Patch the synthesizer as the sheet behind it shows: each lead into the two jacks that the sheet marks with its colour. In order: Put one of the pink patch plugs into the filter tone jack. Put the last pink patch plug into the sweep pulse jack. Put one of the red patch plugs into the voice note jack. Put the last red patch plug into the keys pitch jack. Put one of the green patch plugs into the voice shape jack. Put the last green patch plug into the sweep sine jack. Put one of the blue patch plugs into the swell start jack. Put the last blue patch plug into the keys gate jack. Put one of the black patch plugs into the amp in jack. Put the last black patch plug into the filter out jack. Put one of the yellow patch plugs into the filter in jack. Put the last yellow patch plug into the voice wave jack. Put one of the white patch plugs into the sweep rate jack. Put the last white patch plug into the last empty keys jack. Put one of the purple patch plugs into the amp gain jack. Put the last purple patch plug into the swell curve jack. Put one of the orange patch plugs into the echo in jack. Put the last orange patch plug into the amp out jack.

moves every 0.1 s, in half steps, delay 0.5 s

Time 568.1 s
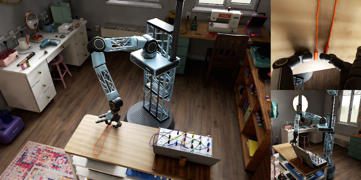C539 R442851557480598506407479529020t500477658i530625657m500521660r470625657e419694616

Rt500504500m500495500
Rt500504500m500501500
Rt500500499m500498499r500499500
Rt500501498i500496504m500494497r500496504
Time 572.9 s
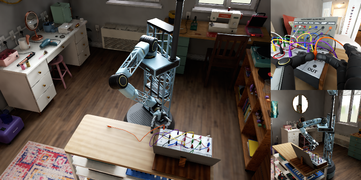C539 R548830531514501401401501486004t500484659i530596676m500511660r470596676e461748575

R499504503
R499508504
R498510507498500501500
R500508506
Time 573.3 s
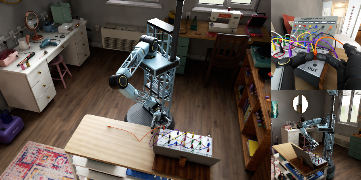C539 R548831531514501401401500486004t500484659i530595676m500511660r470595676e461748575

R501508502
R501508496
R500506494
R501504496
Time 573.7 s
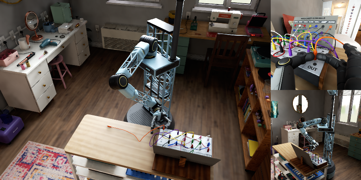C539 R548832532514501401401500486004t500484659i530595676m500511660r470595676e461749575

R501504497
hold
R500502500
R501504502
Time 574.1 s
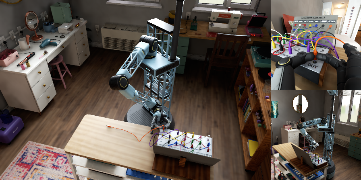C539 R548834532514500401401500486004t500484659i530595676m500511660r470595676e461750575

R501506502
R501508502
R500510500
R500508500
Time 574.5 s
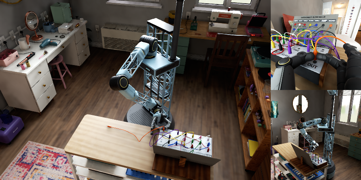C539 R548834531514500401401500486004t500484659i530595676m500511660r470595676e462751575

hold
hold
hold
hold
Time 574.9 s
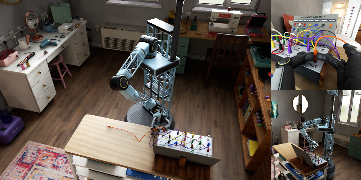C539 R548835532514500401401500486004t500484659i530595676m500511661r470595676e462752575

hold
hold
Rt500514491m500479486
Rt500505497m500492496
Rt500499500m500500501
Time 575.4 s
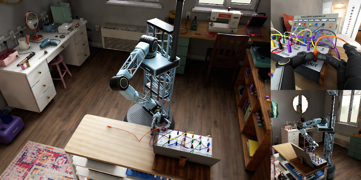C539 R548836531514500401401500486004t500484659i530595676m500511661r470595676e462752575

Rm500501500
Rt500499500
R500498500t500498500m500502499
Rt500496500m500504500
Rt500494500i500510495m500507500r500510495
Rt500494500i500517491m500507500r500519489
R500500500t500497499i500517490r500520488
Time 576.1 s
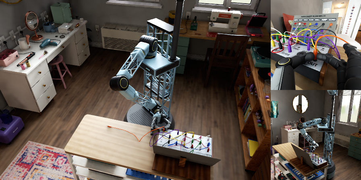C539 R548836532514500401401500486005t500484659i530595676m500512661r470595676e462752575

Ri500515490r500518488
Ri500512491r500511492
Ri500510492r500508494
R500500500502500499500i500506494
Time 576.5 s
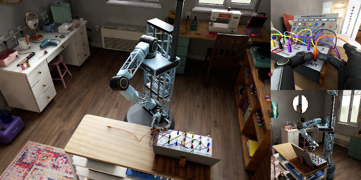C539 R548836532514500401401500486012t500480659i530597675m500515661r470597675e462752575

R500498500509500501500e499482496
R499498498520500503500i500503497r500501499
R501498497532500506500i500503497
R499496498541502507500i500503497
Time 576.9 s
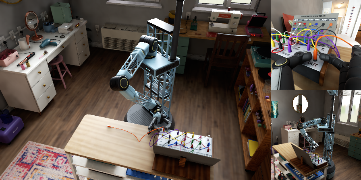C539 R548836532514500401401500486019t500477658i530618663m500520660r470620661e462752575

R499496498547502507500i500503497
R499496498548502508500i500503497
R501496497548500508500i500503497
R502496499548500508500i500503497
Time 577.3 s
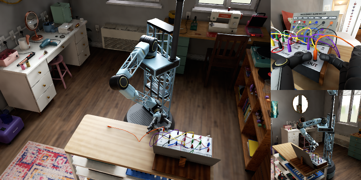C539 R548836531514507401401500486020t500477658i530620661m500520661r470624658e461748575

R501496497548502508500i500503497
R501498497548502510500
R501498497550500510500
R499496498548500508500
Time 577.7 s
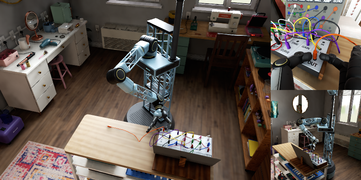C539 R548836531511538408401500488020t500477658i530619662m500520661r470625657e457731575

R499494496545500507500i500506495
R501496496541500509500
R501498496537500508500e590402491
R499498496535500509500i500505496
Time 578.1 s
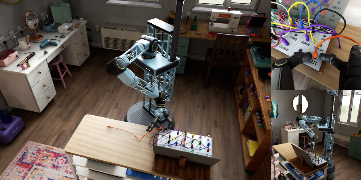C539 R548837531507567426401498488020t500477658i530616665m500520661r470625657e460710574

R499496496532500508500i500505496
R498498494530502506500i500505496e557460499
R498498494527502505500i500504496e525490498
R499498496530500506500e492518494
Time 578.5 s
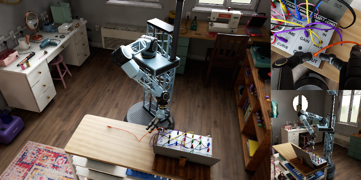C539 R548836531503587451401496487020t500477658i530617663m500520661r470625657e471689573

R499498496532500508500e469542492
R499502498532500506500
R498502501523500505500
R501500502511498502500
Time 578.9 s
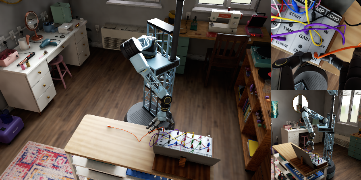C539 R548836531499596472401495487020t500477658i530622660m500520661r470625657e486675572

hold
R499500503
hold
hold
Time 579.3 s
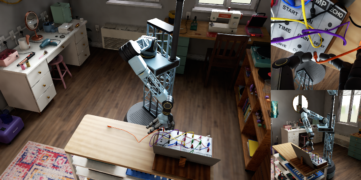C539 R548836531494600496401494486020t500477658i530624657m500520661r470625657e483682570

hold
hold
R497500499
hold
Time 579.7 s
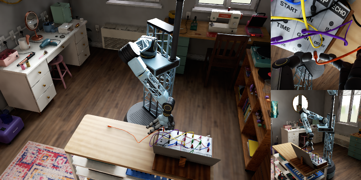C539 R548836531494600499401494485020t500477658i530624657m500520661r470625657e483683570

hold
hold
hold
hold
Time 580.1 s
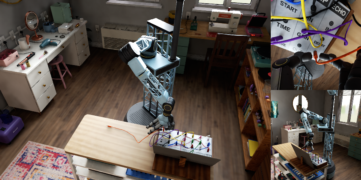C539 R548836531494600499401494485020t500477658i530624657m500520661r470625657e483683570

R500502500
Rt500502500m500498499
Rt500505500m500494499
Rm500495500
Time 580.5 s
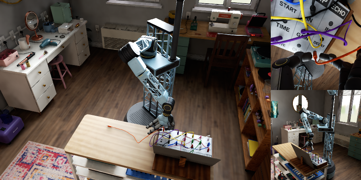C539 R548836531494600499401494485020t500477658i530624657m500520661r470625657e482683570

Rt500504500m500495500
Rt500503500m500495500
Rt500498500m500498500
Rt500506496i500497503m500488493r500497503
Rt500515491i500493506m500477485r500493506
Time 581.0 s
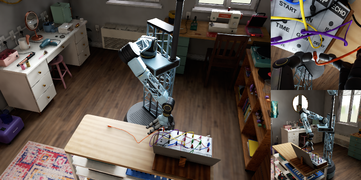C539 R548836531494600499401494485016t500479658i530624657m500518660r470625657e482683570

Rt500521487i500493506m500470477r500493506
R500496500i500492506m500471479r500492506
R498492501i500492506r500492506
R498486501t500520488i500492506m500470479r500492506
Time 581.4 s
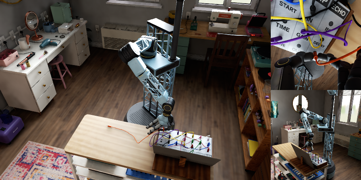C539 R548836531494600499401494485009t500481658i530624657m500514661r470625657e482683570

R498480501i500492505r500492505
R500478500i500492505m500470478r500492505
R500478500500502500500t500520487i500492505r500493504
R500462500500512500500i500492505m500469478r500493504
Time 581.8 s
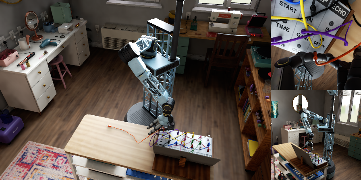C539 R548836531494600499401494485005t500483657i530616664m500512659r470616664e482683570

R498440501500522500500
R498424501500528500500i500496502r500495502
R498422494500528500500
R494436477500528500500r500496502
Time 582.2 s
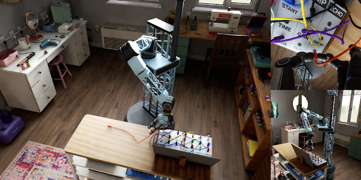C539 R548833531494600499401494485005t500483657i530607670m500512659r470607670e482681571

R488454453500526500500i500498500r500496502
R483476430500516500500
R479494416i500497501
R480510420498500501500
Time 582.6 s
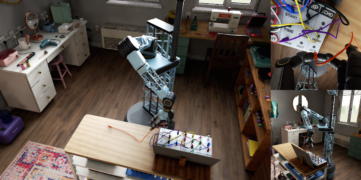C539 R548821531494600499400494499005t500483657i530600675m500512659r470600674e481672575

R483520434
R490538461496500501500
R496556482
R499560496496492499500
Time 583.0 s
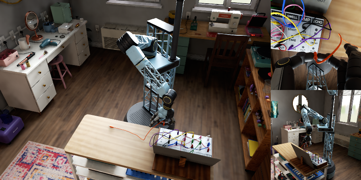C539 R545811522494600500402494516005t500483657i530597675m500512659r470595676e480669577

R500554500496482499500
R497542499496478501500
R496532499498478501500
R497520497498480501500
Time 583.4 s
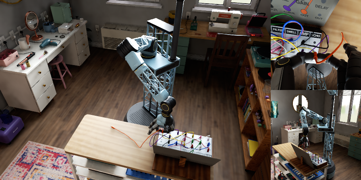C539 R542815508493600500402493517005t500483657i530595676m500512659r470595676e480677573

R496516499500480500500
R498510501500480500500
R497506499500480500500
hold
